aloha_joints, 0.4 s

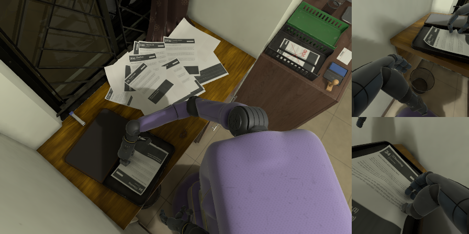R joints 25 38 -26 85 65 -60 -41, 496 -287 30, 0 0 -100, 62 78 0, 21, tips 17 20 106, 26 57 107, 7 57 107. L joints -10 1 -35 114 -2 -64 53, 309 -20 21, -15 -57 -81, -96 -10 25, 83, tips 17 11 104, 26 -92 107, 7 -92 107. Torso joints 361. Camera 364 -20 1124, -10 -39 -92, -99 13 6
[-0.179, 0.014, -0.605, 1.987, -0.043, -1.111, 0.923, 1.00, 0.017, 0.011, 0.104, 0.026, -0.092, 0.107, 0.007, -0.092, 0.107, 0.434, 0.663, -0.450, 1.484, 1.138, -1.040, -0.723, 0.26, 0.017, 0.020, 0.106, 0.026, 0.057, 0.107, 0.007, 0.057, 0.107, 0.361]

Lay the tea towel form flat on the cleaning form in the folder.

[-0.179, 0.014, -0.606, 1.986, -0.043, -1.111, 0.923, 1.00, 0.017, 0.011, 0.104, 0.026, -0.092, 0.107, 0.007, -0.092, 0.107, 0.434, 0.663, -0.450, 1.484, 1.138, -1.040, -0.723, 0.38, 0.016, 0.017, 0.106, 0.026, 0.064, 0.106, 0.007, 0.064, 0.106, 0.361]
